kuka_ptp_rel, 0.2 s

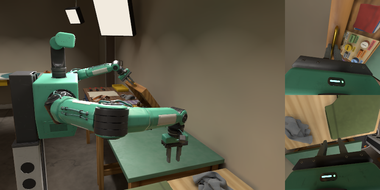R joints 113 66 -121 103 -83 78 -58, 554 -420 141, 0 1 -100, -100 -4 0, 36. L joints 79 87 -62 106 75 -64 -64, 604 557 318, 71 5 -70, -70 -5 -71, 10. Torso joints 649. Base. Camera 150 -1209 648, 29 93 -24, 96 -29 3

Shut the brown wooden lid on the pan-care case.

L: PTP_REL {A1 -1.76, A2 3.59, A3 -0.93, A4 3.54, A5 0.16, A6 3.32, A7 1.53}
L: GRIP(8.5)
